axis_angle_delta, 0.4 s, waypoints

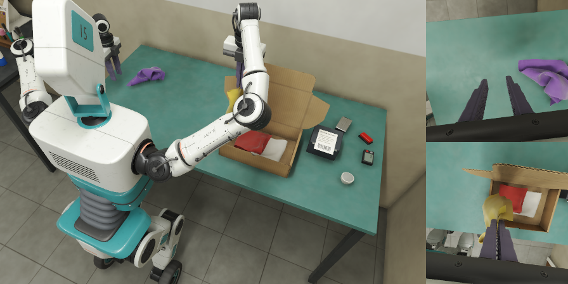R 443 -337 327, 0 0 -100, 0 -100 0, 3. L 494 296 128, 0 0 -100, 100 7 0, 39. Base. Camera -360 -579 1018, 58 25 -77, 40 -91 1

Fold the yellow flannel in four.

right position: 0.0 -1.9 -2.0; rotation: -0.09 0.00 -1.00 0.5; gripper: 0.0
left position: 0.0 0.0 0.0
base: 0.0 0.0 0.0
